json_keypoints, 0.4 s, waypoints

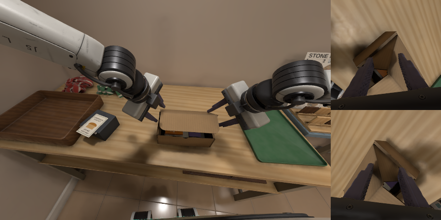R 427 -218 147, 43 13 -89, -83 -34 -45, 54. L 453 10 163, 38 -25 -89, 73 -51 46, 54. Base. Head -3 46. Camera 151 -4 489, 69 -4 -72, -5 -100 0
{"right": {"points": [374.7, -234.0, 254.2, 457.4, -205.4, 164.1, 396.0, -230.4, 130.5]}, "left": {"points": [406.7, 40.0, 269.5, 479.7, -8.8, 179.6, 425.3, 29.0, 145.7]}, "base": [0.0, 0.0, 0.000], "head": [-0.051, 0.804]}

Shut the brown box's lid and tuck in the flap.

{"right": {"points": [374.9, -233.9, 253.7, 457.1, -205.4, 163.1, 396.0, -230.2, 130.0]}, "left": {"points": [322.4, 31.8, 290.0, 394.3, -24.1, 203.4, 337.1, 7.3, 167.7]}, "base": [0.0, 0.0, 0.001]}
